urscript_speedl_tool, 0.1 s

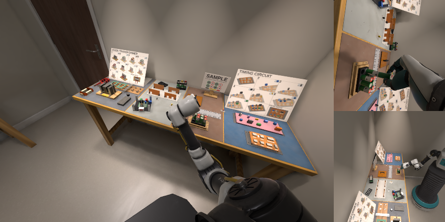R 180 424 494, 67 67 30, -41 0 91, 5, tips 17 32 125, 16 61 126, 7 45 63, -11 43 56, -22 42 51. Base. Head -30 38. Camera 566, 3 67 74, 100 -4 0

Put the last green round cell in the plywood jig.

speedl(in_tool([0.024, 0.001, 0.042, 0.00, 0.00, 0.00]), a=5)
rq_move(255)
set_thumb([0.000, 0.000, 0.000])
set_index([0.000, 0.000, 0.000])
set_middle([0.000, 0.000, 0.000])
set_ring([0.000, 0.000, 0.000])
set_little([0.000, 0.000, 0.000])
set_base([0.000, 0.000, 0.00])
set_head([0.00, 0.00])
